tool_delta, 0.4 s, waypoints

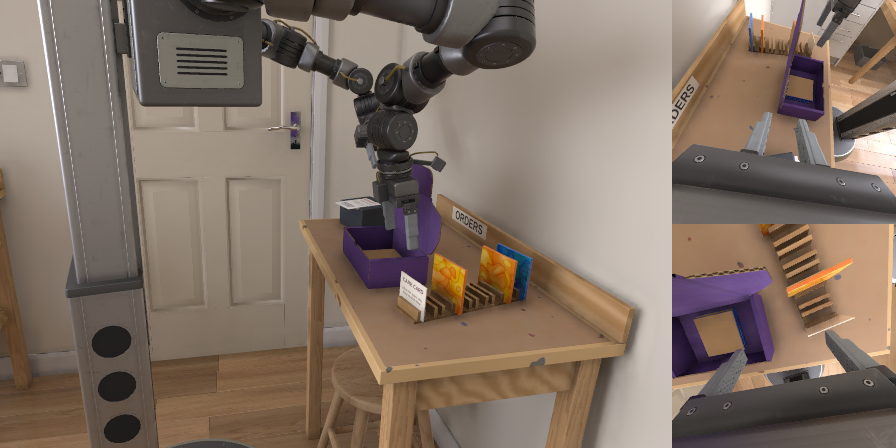R 142 318 928, 16 99 4, 25 0 -97, 110. L 135 250 1313, 18 65 -74, -97 0 -23, 35. Base. Camera 1260, 1 31 95, 100 -4 0

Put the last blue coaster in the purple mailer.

R553584509501484489501 L500500500 B500500500
